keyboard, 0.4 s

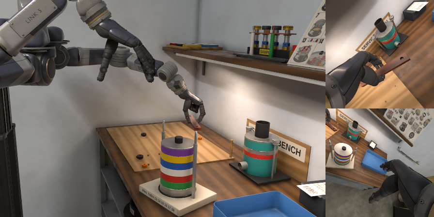R -90 116 801, 0 100 0, 99 0 17, 96, tips 15 -12 123, 21 106 124, 4 106 125, -13 107 122, -28 104 102. L 136 380 1354, 0 100 0, -99 0 -11, 20, tips 15 -30 124, 24 -65 125, 6 -65 125, -10 -43 56, -22 -41 51. Base. Camera 589, 0 24 97, 100 -2 0

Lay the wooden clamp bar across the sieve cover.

L> a5 r40 s88 q6 x15 thumb 0 -1 0 index 0 1 0 middle 1 -1 1
